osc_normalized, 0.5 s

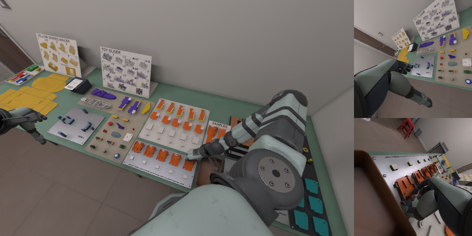R 268 -232 22, -1 -1 -100, 58 81 -2, 10, tips 14 23 90, 14 55 92, 6 36 60, -8 34 53. L 520 212 389, 0 0 -100, -100 0 0, 81, tips 13 10 103, 18 -89 104, 3 -89 105, -11 -90 102. Base. Head -31 54. Camera 116 -39 748, 50 -30 -81, -52 -85 0

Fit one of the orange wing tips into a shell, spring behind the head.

[-0.002, 0.003, 0.216, 0.007, -0.004, 0.006, 0.78, 0.000, 0.000, 0.000, 0.000, 0.000, 0.000, 0.000, 0.000, 0.000, 0.000, 0.000, 0.000, 0.000, 0.000, 0.000, 0.000, 0.000, 0.000, -1.00, 0.000, 0.000, 0.000, 0.000, 0.000, 0.000, 0.000, 0.000, 0.000, 0.000, 0.000, 0.000, 0.000, 0.000, 0.000, 0.000, 0.000]
